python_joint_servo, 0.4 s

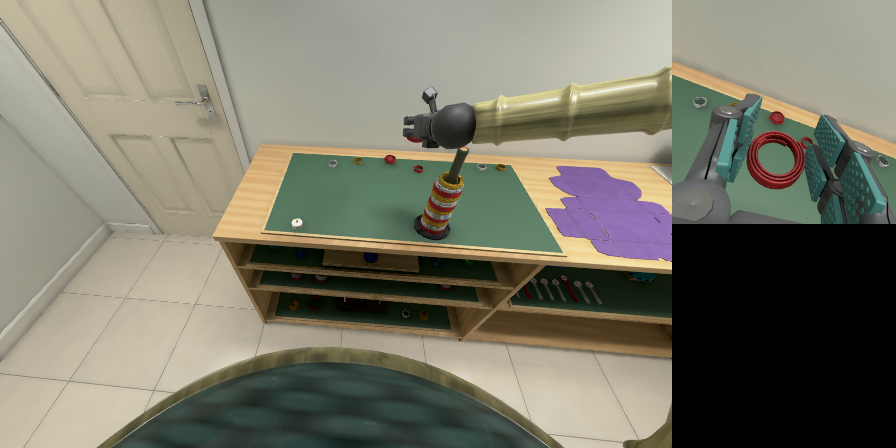R joints 129 44 48 120 36 50 98, 839 -166 329, 88 9 -46, 10 -99 0, 51. Torso joints 660. Base. Camera 129 6 687, 67 6 -74, 8 -100 0
arm.servo_j([2.244, 0.769, 0.841, 2.086, 0.623, 0.873, 1.718])
arm.gripper.move(0.051)
torso.move(0.660)
base.move(0.000, 0.000, 0.000)

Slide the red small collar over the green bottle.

arm.servo_j([2.438, 0.980, 0.740, 2.183, 0.739, 0.696, 1.456])
arm.gripper.move(0.049)
